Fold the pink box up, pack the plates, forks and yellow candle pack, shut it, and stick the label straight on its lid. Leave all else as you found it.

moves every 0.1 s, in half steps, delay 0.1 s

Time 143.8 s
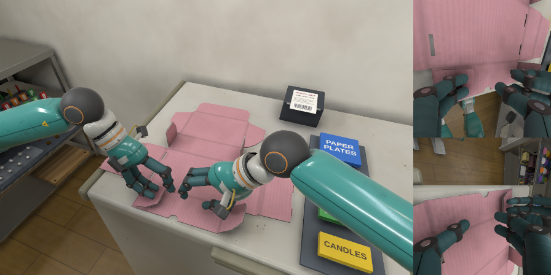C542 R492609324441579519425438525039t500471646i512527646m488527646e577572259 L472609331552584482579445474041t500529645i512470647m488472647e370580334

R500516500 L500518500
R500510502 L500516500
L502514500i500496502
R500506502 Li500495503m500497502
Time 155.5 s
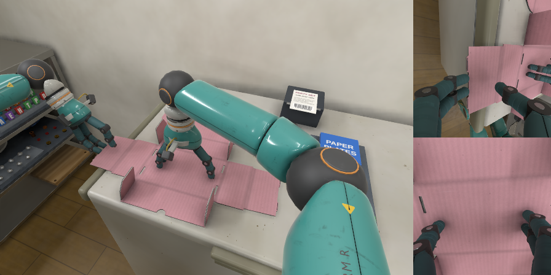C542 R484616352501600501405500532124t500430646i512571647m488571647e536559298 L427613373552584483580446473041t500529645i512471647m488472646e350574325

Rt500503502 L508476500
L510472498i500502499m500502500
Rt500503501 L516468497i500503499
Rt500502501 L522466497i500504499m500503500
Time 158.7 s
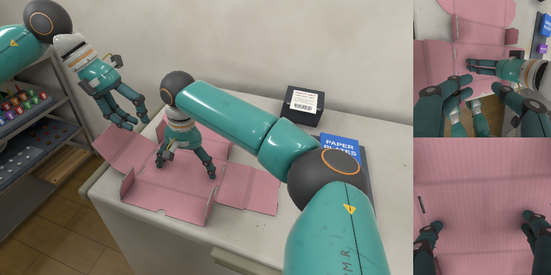C542 R484616352500600501405500532126t500427646i512572647m488572646e536560298 L457579355547588495582454467029t500524646i512477647m488478646e366560336

R504526498498500500500 L466526441523494525500
L466534437521494527500i500501500
Rm500499501 L468534437521494525500
L472538445519496521500
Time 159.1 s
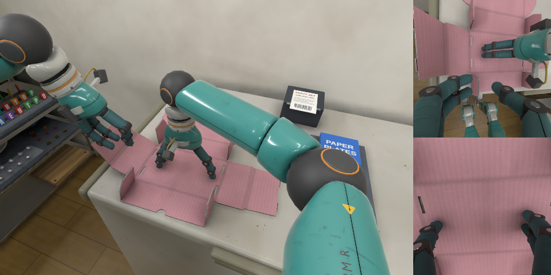C542 R484616352500600501405500532126t500427646i512571647m488572646e536560298 L450585342530594513590476465029t500524646i512477647m488477646e361557334

Ri500499500 L478544453519496515500
Rt500500499 L487552466518498507500
L495552476514500501500
Rt500501500 L498534488508500498500
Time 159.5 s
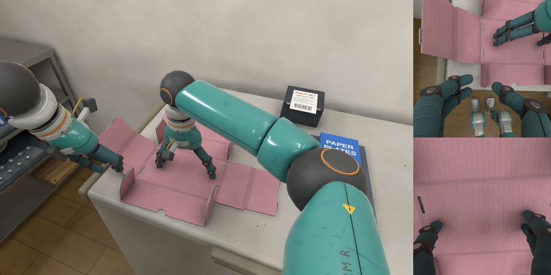C542 R484616352500600501405499532126t500427645i512571646m488572647e536560298 L446594335524594525592486464029t500524646i512478647m488477646e361558334

hold
Rt500501501 L502502502
Ri500499501
hold
Rt500502501
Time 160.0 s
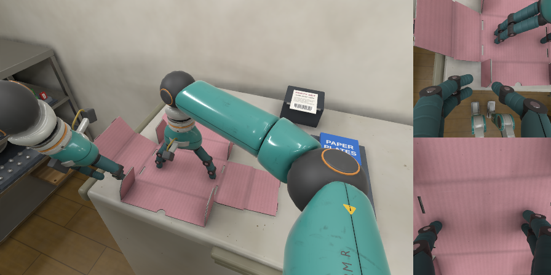C542 R484616352500600501405499532126t500427645i512572647m488572647e536560298 L446597333525593527592486464029t500524646i512478647m488477646e360560334

L502502504
Rm500498500
Rt500502501
L502502502
Rt500502502
Ri500498501m500498501
L504512504t500495500i500505500m500505500
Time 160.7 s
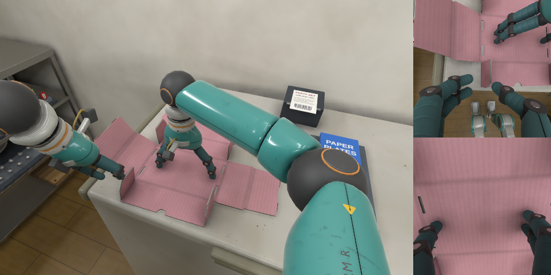C542 R484616352500600501405500532126t500427645i512572647m488571646e536560298 L446597334525593527592486464029t500524646i512478647m488477646e360561334

L512532510
L516546513t500495500i500505500
L515550515t500495500i500505500m500505500
Rt500502500 L514540513t500499500i500505500m500505500
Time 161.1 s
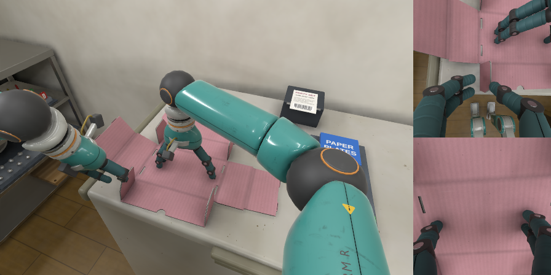C542 R484616352500600501405500532126t500427646i512572647m488571646e536560298 L448602335525593527592486463020t500519646i512482647m488481646e361564334

L508520506t500501500i500505500m500505500
Rt500503500 Li500505500m500505500
Li500505500m500505500
Li500505500m500505500
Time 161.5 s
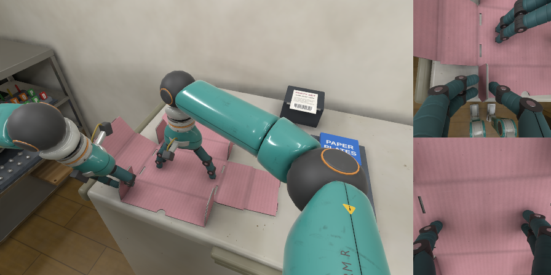C542 R484616352500600501405500532126t500427645i512572647m488572646e536560298 L450608336525593527592486463014t500519646i512488647m488488647e363567334

Rm500498501 Li500505500m500505500
Li500505500m500505500
Lt500499500i500502500m500502500
L504496512492500504500t500491497i500506497m500505497
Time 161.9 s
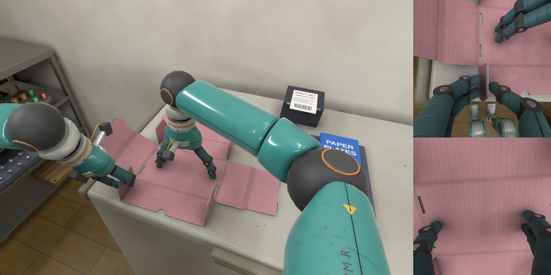C542 R484616352500600501405499532126t500427645i512572647m488572647e536560298 L450608336525593527592486463009t500519646i512493647m488492647e363567334

Rt500504502i500497500 L509486528480500507500t500496500i500502500m500503500
Rm500497501 L513480538472500509500t500496500i500501500
L515482541468500511500t500495498i500505498m500504499
Ri500497501 L515490541466500511500t500483491i500514492m500513492
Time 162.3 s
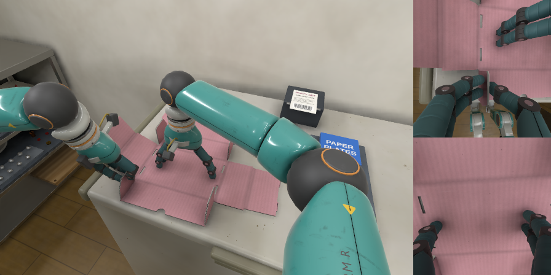C542 R484616352500600501405500532126t500427645i512571646m488572647e536560298 L451605341519597513593486466002t500514645i512496647m488495647e368565336

L515496541466500511500t500474484i500522487m500520487
L514500543468500511500t500474485m500520488
Ri500497502 L516504543470500509500i500522487e548490514
L517508541472500509500e548482514
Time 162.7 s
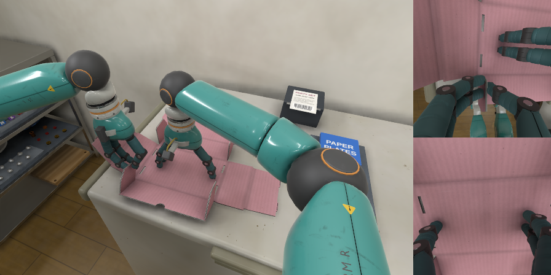C542 R484616353500600501406500533126t500427645i512572646m488572646e536560298 L453604348510599488594486469000t500512644i512497645m488497645e378564339

Rt500505502 L517514541476498507500e546484512
L515520539482498503500
L513524536490498502500
L511524526496498502500
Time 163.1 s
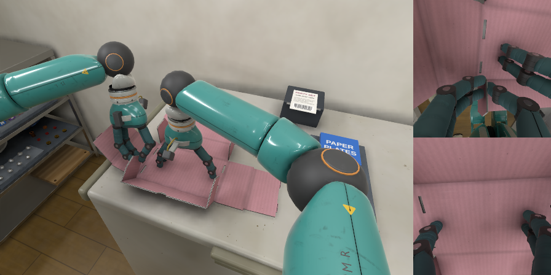C542 R485616353500600501406500533126t500427645i512572646m488572646e536560298 L455606354505596471595486471000t500512644i512498645m488498644e384563341

hold
L506510508t500473484i500520488m500518491
Rt500505502
Ri500496502
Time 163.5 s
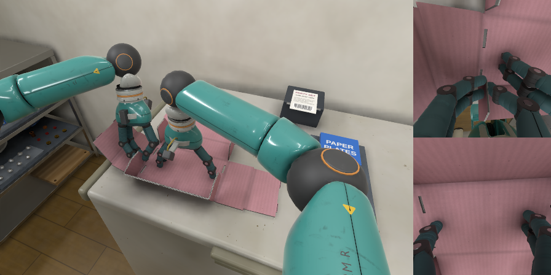C542 R485616353500600501406500533126t500427645i512572646m488572646e536560298 L456608357504595468595486471000t500512644i512499645m488498643e388563341

Rm500496502 L504502500510498496500
Ri500495502 L500492490522500493500m500517492
L499484480530500489500t500486493i500511494m500509496
Rt500506502i500495501 L495482476534500487500t500501500i500501500m500501500
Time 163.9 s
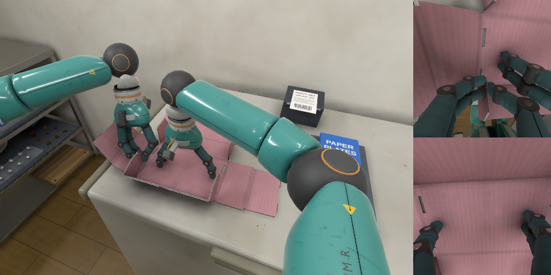C542 R485616353500600501406500533126t500427645i512572647m488571647e536560298 L456607355506596474594486470000t500512644i512499645m488498644e385563341

Rm500497501 L493484474534500487500t500501500i500499500m500499500
L493486472534500487500t500502500i500497500m500498500
L491488472532498489500t500502499i500496499m500497499
L489492470530498489500t500507500i500488500m500490500
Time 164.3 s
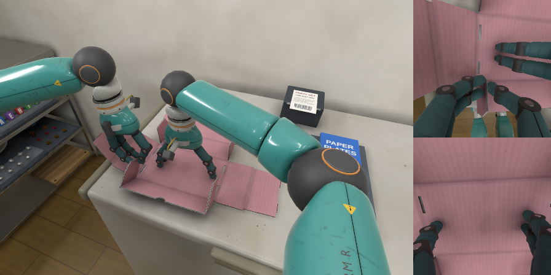C542 R485616353500600501406500533126t500427645i512572646m488571647e536560298 L455603349515599501593486465003t500516645i512496645m488495644e371560338

L489498470530500489500t500507501i500486501m500489502
Rm500496501 L487504470530500489500t500504501m500490502
L489506470530500489500t500499501i500494501m500494502
L489508470530500489500
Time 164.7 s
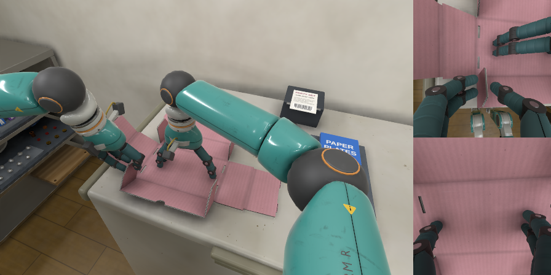C542 R485616353500600501406500533126t500427645i512572646m488571647e536560298 L453602344522595521592486463020t500522645i512484646m488485645e365560336

Ri500495502 L493506478524500493500m500498501
L496504490512500496500
Rm500496501
L500502502
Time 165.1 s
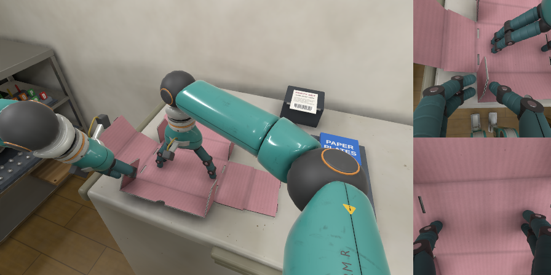C542 R485616353500600501406500533126t500427645i512572646m488571647e536560298 L451603339528589537591488461020t500520646i512482646m488482647e362561334

Rt500507502
hold
Lt500495500i500504500m500504500
L500502500m500505500
L498504498t500495500i500505500m500505500
L498506498t500495500i500505500m500505500
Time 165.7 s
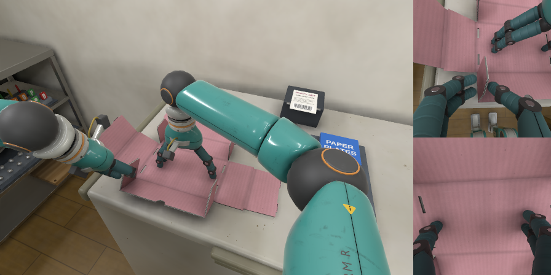C542 R485616353500600501406500533126t500427645i512572646m488571646e536560298 L451603339528589536591487461013t500515646i512485646m488485647e362561334

L498506498t500495500i500505500m500505500
L498504500t500495500i500505500m500505500
Lt500495500i500505500m500506500
Ri500494502 Lt500495500i500505500m500506500
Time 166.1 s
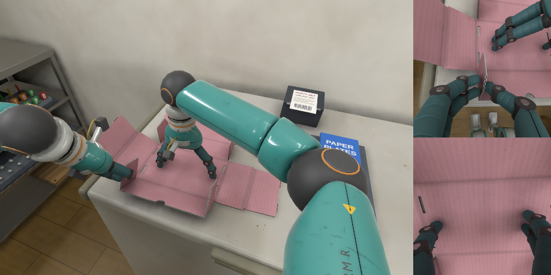C542 R485616353500600501406500533126t500427645i512572646m488571646e536560298 L450604338528589536591487461003t500511646i512490647m488490647e361561334

Lt500499499i500502500m500502499
Lt500488494i500508496m500510495
Rt500507503 L502502504496500500500t500477486i500516491m500518490
L507496518486500505500t500470480i500522487m500524486
